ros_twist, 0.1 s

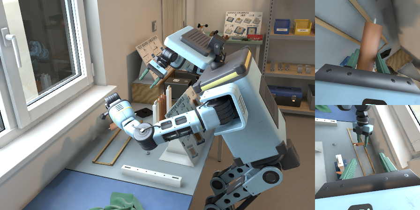R 536 -72 317, 49 58 -65, 84 -13 53, 68. L 630 75 131, 9 -54 -84, 52 -69 50, 46. Base. Camera -80 1416 914, 32 -85 -42, -94 -34 -3

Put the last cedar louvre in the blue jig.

right_twist: {linear: {x: 0.000, y: 0.000, z: 0.000}, angular: {x: 0.00, y: 0.00, z: 0.00}}
right_gripper: {position: 0.068}
left_twist: {linear: {x: -0.027, y: -0.156, z: 0.121}, angular: {x: -0.93, y: 0.57, z: 0.54}}
left_gripper: {position: 0.035}
cmd_vel: {linear: {x: 0.000, y: 0.000}, angular: {z: 0.00}}
